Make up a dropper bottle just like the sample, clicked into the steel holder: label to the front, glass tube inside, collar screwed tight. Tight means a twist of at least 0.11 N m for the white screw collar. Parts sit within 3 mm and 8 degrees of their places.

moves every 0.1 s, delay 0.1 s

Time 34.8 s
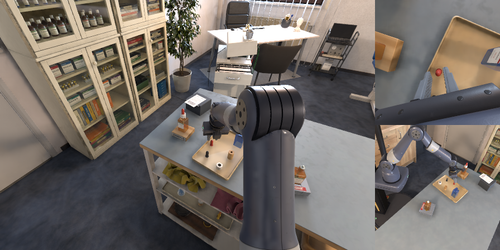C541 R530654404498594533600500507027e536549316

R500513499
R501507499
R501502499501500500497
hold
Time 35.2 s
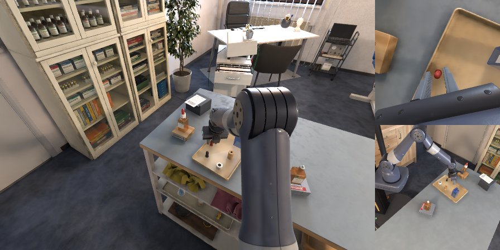C541 R530660403498594533600500507027e536551318

R500499499500500500497
hold
R500499499500500500497
hold
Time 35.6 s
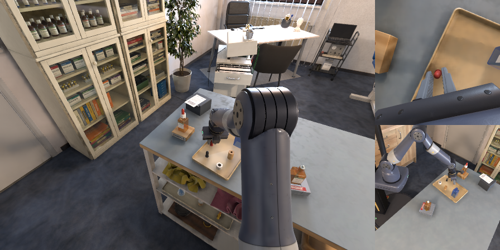C541 R530660403498594533600500507021e536551318

R501499499500500500497
hold
R501499499500500500497
hold
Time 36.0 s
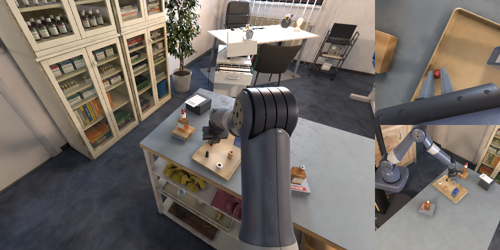C541 R530660403498594533600500507015e536551318

R500499499500500501497
hold
R501499500500500500497
hold
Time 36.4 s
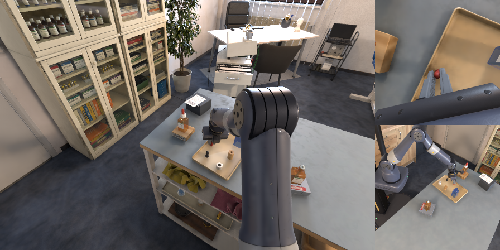C541 R530660403497594533600500507013e536551318

hold
hold
R500489499
R501477498
R505464495501501500500
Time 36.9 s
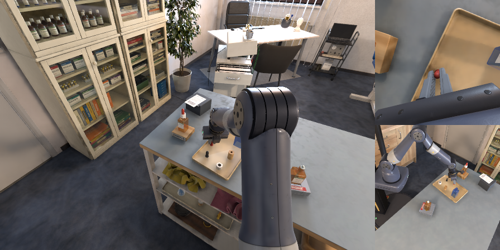C541 R530658403498594533600500507013e536550318

R512459492500502500500
R524466484500506500500
R535477477500510500500
R541485472500511500500
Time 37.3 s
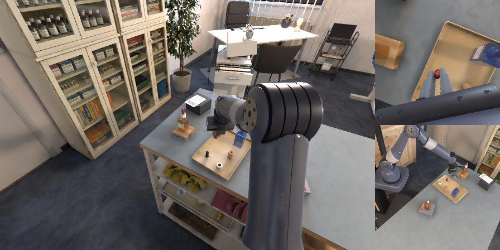C541 R536643400499594534600500503013e538543308

R543488471500511500500
R543489472500511500500
R543489471499511500500
R542489471499511500500
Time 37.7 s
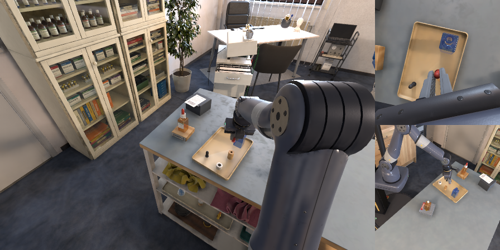C541 R554637388504594534599501486013e544536297

R542489471500511499500
R543489471500511499500
R543488471500511500500
R542488472500511500500
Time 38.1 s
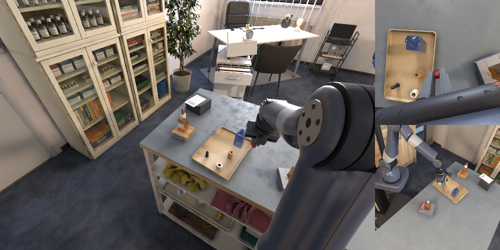C541 R572632375510594532595500470013e548533287

R542489472499511499500
R542489472499511499500
R542490472500512500500
R541491473500512500500
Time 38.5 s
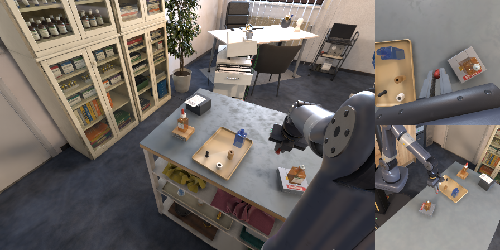C541 R591628363515594530589500454013e550531279

R538494475499512500500
R529500481499508499500
R518506488500503499500
R508505494
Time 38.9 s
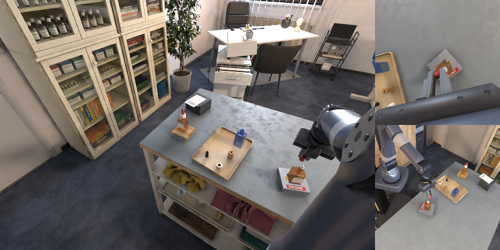C541 R607625353519594527581500441013e552530276

hold
R500500499
hold
R500501500
R499505500
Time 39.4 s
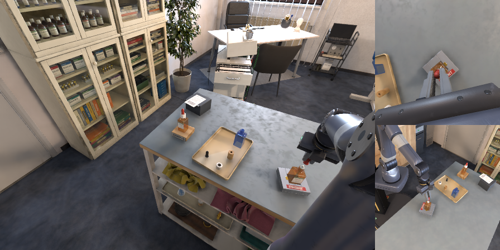C541 R609627351520594527580500441013e553530276

R499509499
R499508499
R500505499
R500505499
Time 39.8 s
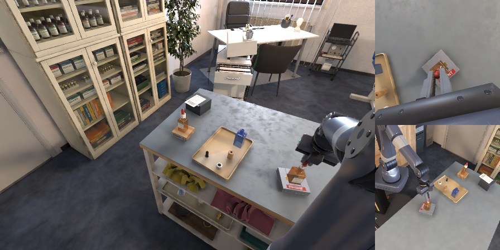C541 R609630351520594527580500441013e554531277

R500505499
R500503500
hold
hold
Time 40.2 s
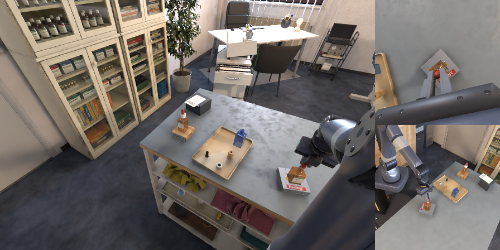C541 R609632351520594527580500441013e555531278

hold
hold
hold
R499500500
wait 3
R500502500
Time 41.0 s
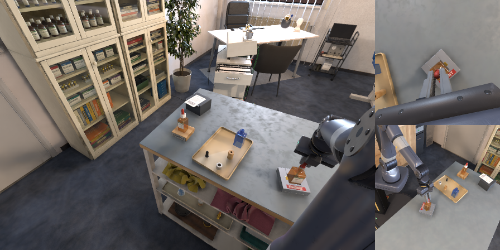C541 R609632351520594527580500441013e555531278

R500503500500500500525
hold
hold
R500500499
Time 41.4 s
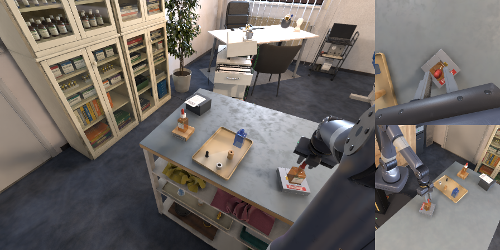C541 R609633351520594527580500441032e555531279

hold
hold
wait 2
R500490500
R498479500
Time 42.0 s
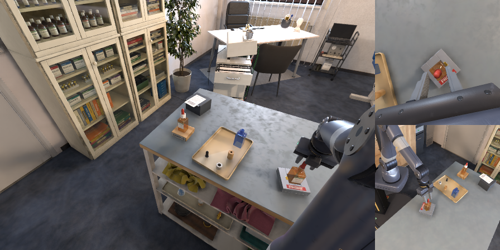C541 R608632351520594527580500441038e555531278

R490472502499498501500
R481473505497496501500
R469489508496494501500
R459506511495492502500
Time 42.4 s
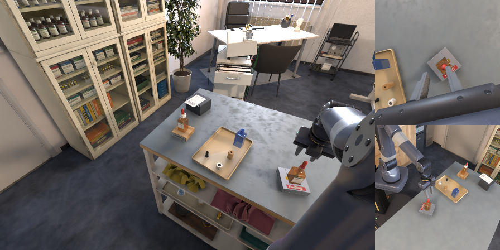C541 R603622353518595525583499444038e551530274

R455515511494491503500
R455516511494491503500
R456517511494491503500
R456517511494491503500
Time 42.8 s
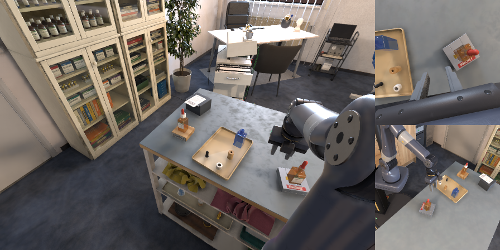C541 R583628358512597519589498455038e548530277

R456516511495491503500
R455516511495491503500
R456516510495492503500
R457516510494492503500
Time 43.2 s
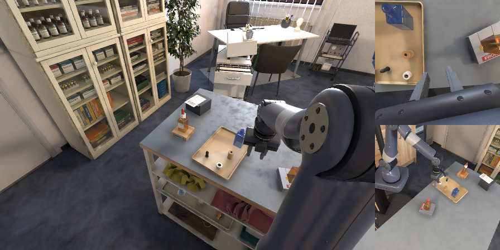C541 R561636363506599511595498469038e545532287

R457516511494491503500
R457517511494490503500
R460518509495491503500
R467518508496493502500
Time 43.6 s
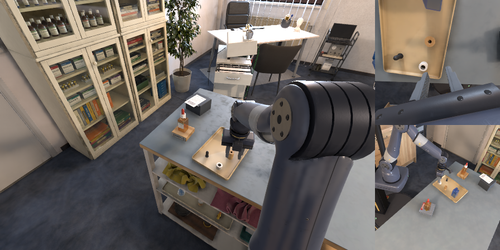C541 R544643368502600503598499481038e542535295

R478518505498496501500
R488517503
R495510500500500501500
hold
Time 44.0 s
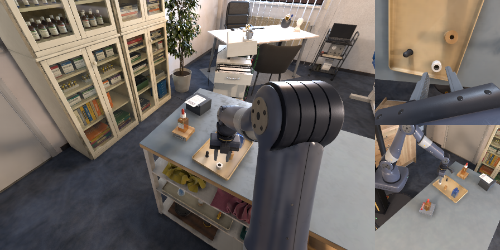C541 R536651370501600500599499486038e538539303

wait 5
R501499499
hold
hold
hold
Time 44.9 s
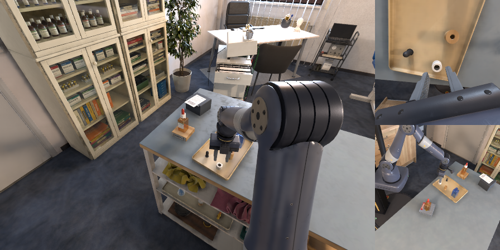C541 R536651370500600500599500486038e538540303

R500507499
R499514499
R499518499
R500518499
R500517499
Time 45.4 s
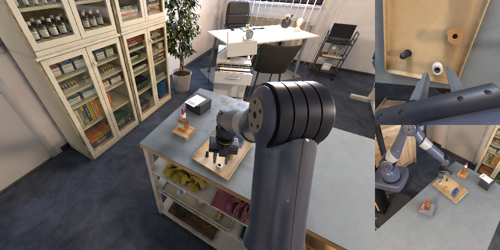C541 R535656370500600500599500486038e538541306

R500514499
R500508499
hold
hold
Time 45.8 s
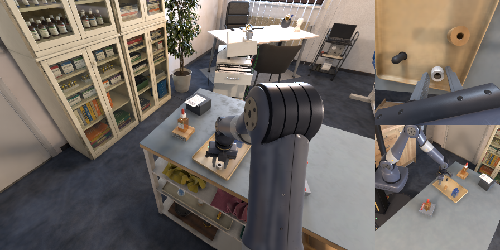C541 R535662369500600500599500486038e538544310

R501499499500500500497
hold
R500499499500500500497
hold
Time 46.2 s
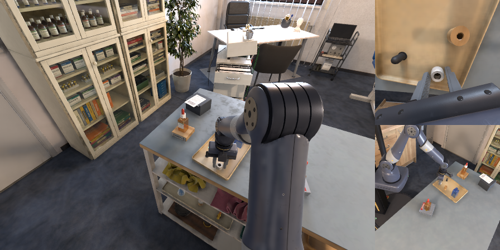C541 R535662369500600500599500486035e538544310

R500499499500500500497
hold
R501500500500500500497
hold
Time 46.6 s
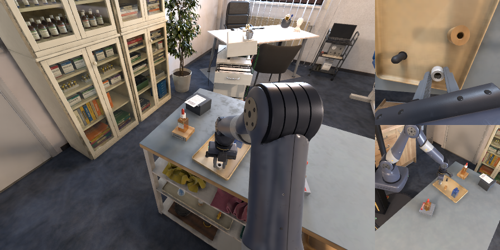C541 R535662369500600500599500486029e537544310

R501499499500500500497
hold
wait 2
R500490500
R501479499
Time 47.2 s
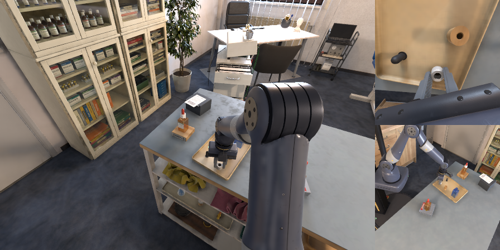C541 R535662369500600500599500486026e538544310

R507469497500498500500
R516463496500496500500
R528467493500493501500
R537475490500489501500
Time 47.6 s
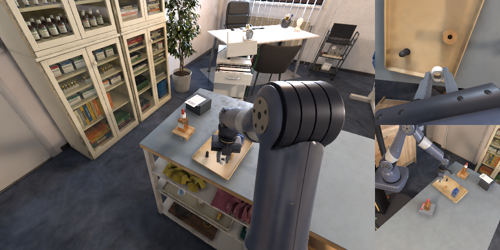C541 R539650369500600500599500489026e539539302

R543481488500487500500
R544483488500487499500
R544483488500488500500
R545482488500488500500
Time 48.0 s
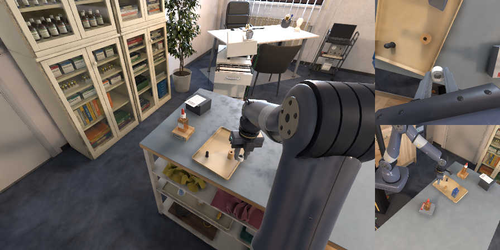C541 R556640364500600500600500507026e545535294

R545483488500487500500
R544483489500487500500
R544483489500488499500
R544483488500488499500
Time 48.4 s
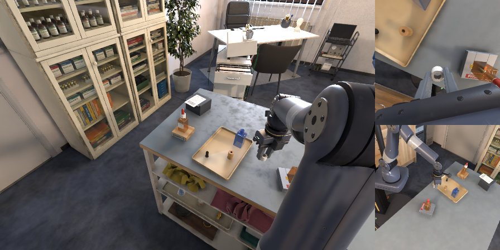C541 R575633359499600500597501526026e551534289

R544483488500488500500
R544484489500487500500
R542486489500486500500
R539489490500486500500
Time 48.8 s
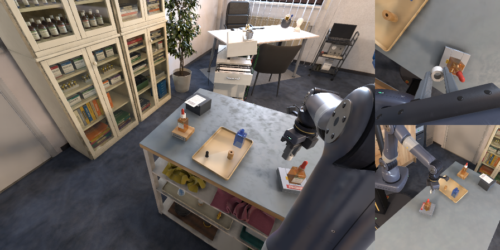C541 R597625354499600500589500546026e558534287

R530496492500491500500
R519503495
R509504497
hold
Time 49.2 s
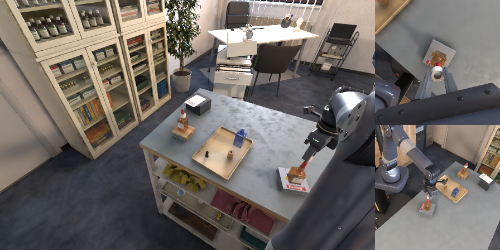C541 R608623351499600500583501555026e561535287

R499500500500500499500
R499499500
hold
hold
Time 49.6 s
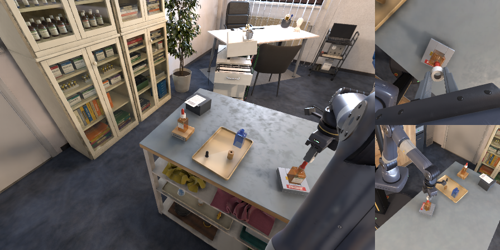C541 R609624351500600500583500555026e561535287

hold
hold
R499500500
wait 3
R499506499
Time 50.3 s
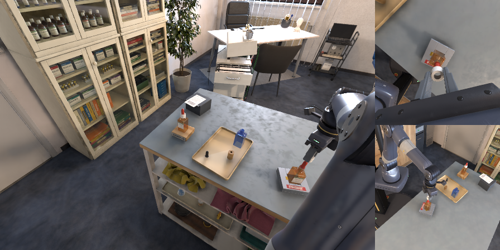C541 R608624351500600500583500555026e561535287

R499513499
R499516499
R499515499
R499515499
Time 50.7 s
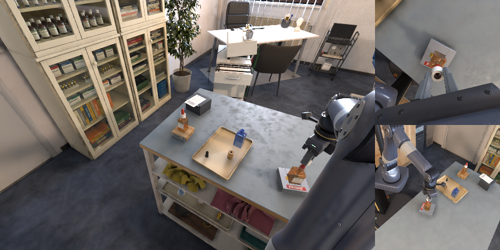C541 R608630351500600500583500555026e562536289

R500514500
R500512500
R500508499500498500500
R500504500500485500500
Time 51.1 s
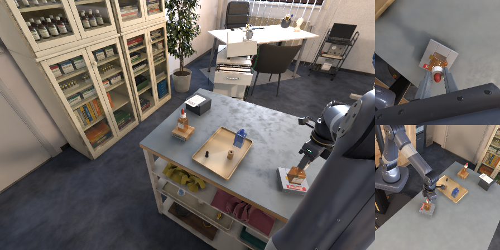C541 R608635351500600500583500556026e564537291

R500501500500471500500
R500500500501464501500
R499500500501463501500
R499500499501464500500
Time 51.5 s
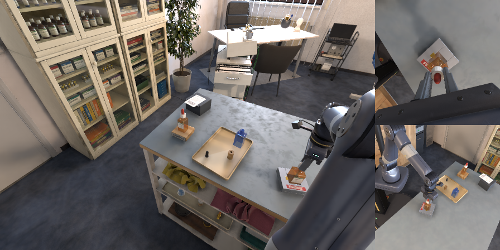C541 R608636351500600500553500585026e564537291

R500500499500464500500
R500500499500464500500
R501500499500463501500
R501500500501463501500
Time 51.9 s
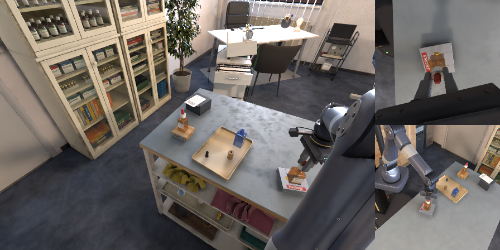C541 R608636351500600500500500600026e564537291

R501500500501464500500
R500500500501463500500
R499500501500466500500
R500500500500479500500
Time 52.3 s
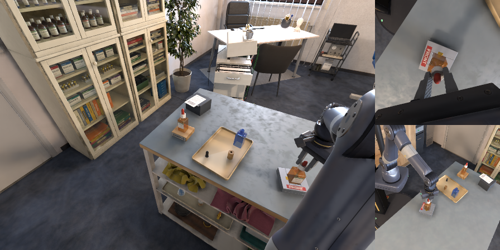C541 R608637351500600500443500582026e564537292

R500500500
hold
hold
R500502499
R500503499500504500500
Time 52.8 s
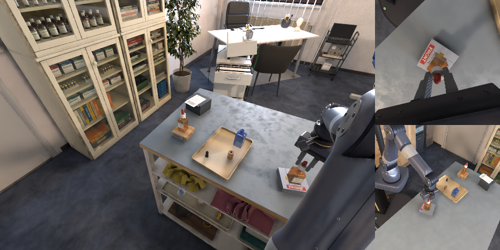C541 R608637351500600500438500578026e564537291

R500502499500522500500
R499502499499541500500
R499503500499550500500
R500503500499552500500
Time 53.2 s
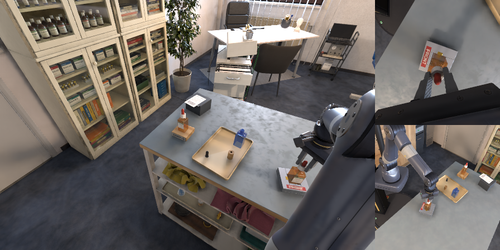C541 R608637351500600500465500594026e564537291

R500503499499553500500
R500503499499554499500
R500503499499554499500
R500502500499553500500
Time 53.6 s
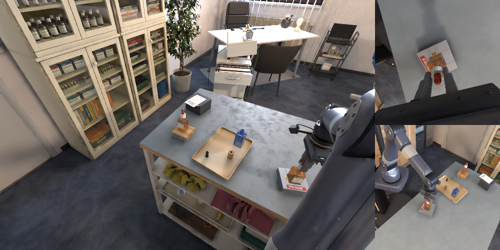C541 R608637351500600500550500587026e564537292

R500502500500553500500
R499503500500553500500
R499503499500553500500
R500502500499552500500
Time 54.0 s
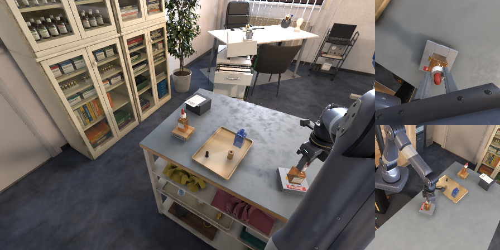C541 R608637351500600500594500535026e564537292

R500502500499552500500
R500502500499553500500
R500503499500553499500
R500503499500553499500
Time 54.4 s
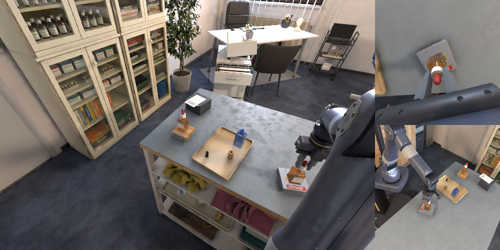C541 R608637351500600500591500459026e564538292

R500503499500553500500
R500502500499553500500
R500502500499553500500
R500503499499553500500
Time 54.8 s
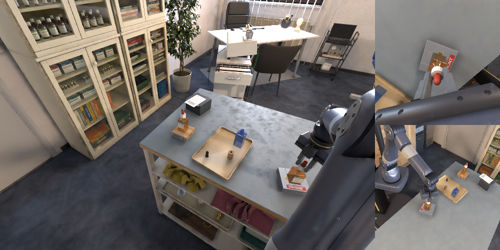C541 R608637351500600500536500407026e564537292

R500503499500553500500
R500503499500553499500
R500502499499553499500
R500502500499553500500
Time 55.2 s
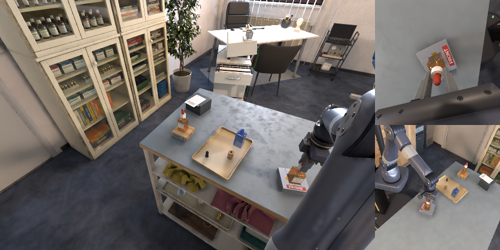C541 R608638351500600500459500409026e564537292

R500502499499553500500
R500502499499553499500
R500502499499553499500
R500502499500551500500
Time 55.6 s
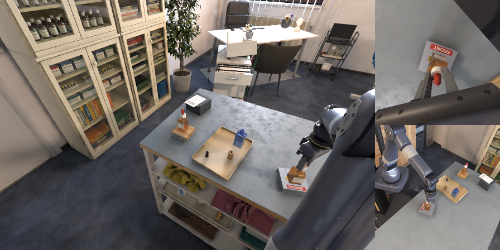C541 R608638351500600500406500465026e564538292

R500502499500547500500
R500502499499539500500
R500502500499522500500
R500502500500508500500
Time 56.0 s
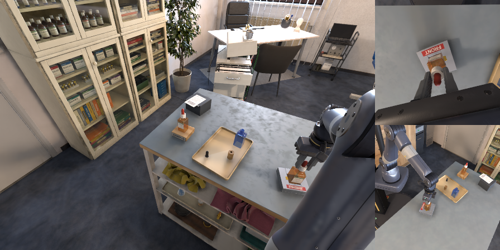C541 R608638351500600500405500531026e565538292

hold
hold
R500502500500500500510
R500502500500500500509
